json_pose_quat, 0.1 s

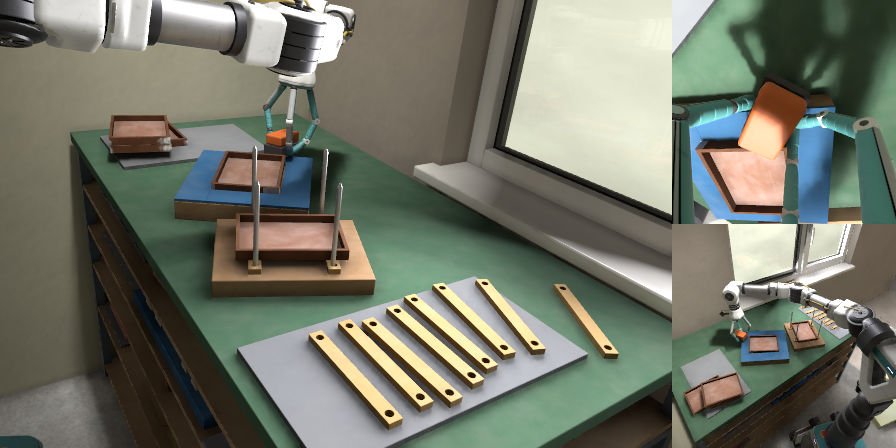R 521 -582 859, -11 11 -99, -68 -73 -1, 36, tips 0 -42 198, 5 15 194, -5 15 195. Base. Camera -722 -491 1290, 88 -16 -44, -14 -99 8
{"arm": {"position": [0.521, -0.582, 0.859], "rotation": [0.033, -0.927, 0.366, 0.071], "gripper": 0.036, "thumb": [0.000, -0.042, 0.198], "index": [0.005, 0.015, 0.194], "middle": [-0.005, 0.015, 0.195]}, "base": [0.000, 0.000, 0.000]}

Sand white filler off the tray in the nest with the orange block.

{"arm": {"position": [0.511, -0.585, 0.861], "gripper": 0.021, "thumb": [0.000, -0.004, 0.190], "index": [-0.004, -0.003, 0.187], "middle": [0.000, -0.012, 0.187]}}
